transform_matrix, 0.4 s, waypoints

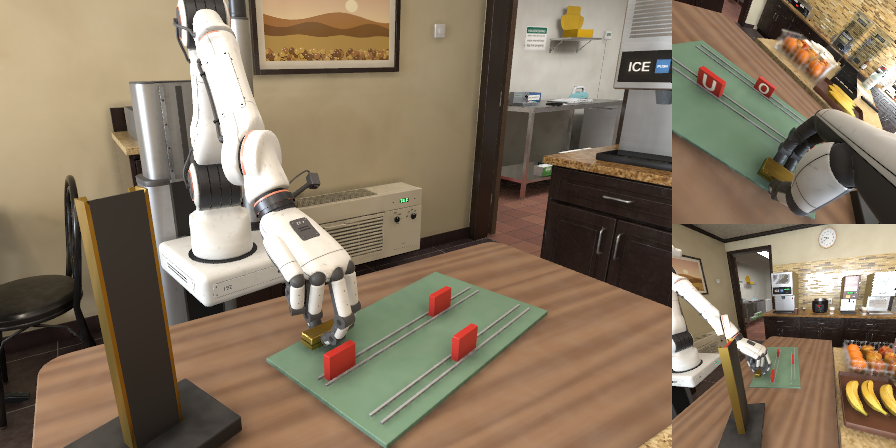R 574 -68 33, 0 0 -100, 100 8 0, 23, tips 22 45 176, 33 90 178, 9 89 178, -14 58 81, -31 58 73. Camera 1095 -450 421, -74 59 -32, 62 78 -2
matrix: -0.084 0.996 0.004 0.574 0.996 0.084 0.003 -0.068 0.003 0.004 -1.000 0.033; gripper: 0.023; thumb: 0.022 0.045 0.176; index: 0.033 0.090 0.178; middle: 0.009 0.089 0.178; ring: -0.014 0.058 0.081; little: -0.031 0.058 0.073

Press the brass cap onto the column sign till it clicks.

matrix: -0.084 0.996 0.004 0.576 0.996 0.084 0.003 -0.075 0.003 0.004 -1.000 0.080; gripper: 0.008; thumb: 0.025 0.077 0.164; index: 0.031 0.074 0.172; middle: 0.008 0.073 0.170; ring: -0.014 0.059 0.080; little: -0.030 0.059 0.072
